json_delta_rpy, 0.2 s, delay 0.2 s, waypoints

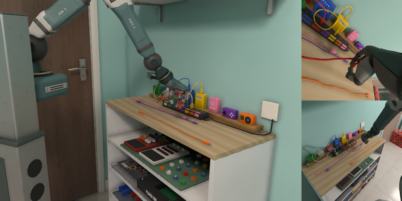R 372 -494 75, -7 -12 -99, 65 -76 5, 0, tips 17 35 107, 19 56 109, 7 45 62. Base. Camera -671 -816 376, 89 39 -24, 41 -91 1

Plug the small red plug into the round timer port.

{"arm": {"position": {"x": -5.7, "y": -9.0, "z": -1.0}, "rotation": {"roll": -0.4, "pitch": 0.3, "yaw": -0.3}, "thumb": {"thumb_x": 2.0, "thumb_y": 8.0, "thumb_z": -4.0}, "index": {"index_x": 0.7, "index_y": -8.0, "index_z": -4.0}, "middle": {"middle_x": 0.0, "middle_y": -0.3, "middle_z": -0.6}}, "base": {"forward": 0.8, "left": 0.0, "turn_left": 0.0}}
